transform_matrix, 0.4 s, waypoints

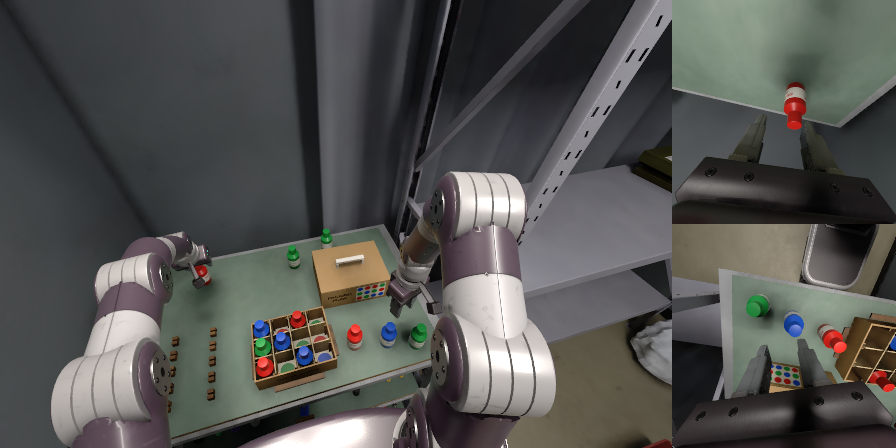R 366 -289 201, 0 0 -100, -36 93 0, 38. L 694 261 154, 48 5 -88, -11 99 0, 48. Base. Camera 24 -21 882, 70 -18 -69, -25 -97 0
right matrix: -0.932 -0.362 0.003 0.366 -0.362 0.932 -0.004 -0.289 -0.001 -0.005 -1.000 0.201; gripper: 0.038
left matrix: -0.872 -0.113 0.476 0.694 -0.099 0.994 0.054 0.261 -0.479 0.000 -0.878 0.154; gripper: 0.048
base: 0.000 0.000 0.000

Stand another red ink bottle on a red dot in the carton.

right matrix: -0.933 -0.361 0.002 0.366 -0.361 0.933 -0.004 -0.289 0.000 -0.005 -1.000 0.201
left matrix: -0.851 -0.153 0.502 0.731 -0.132 0.988 0.078 0.289 -0.508 0.000 -0.862 0.154
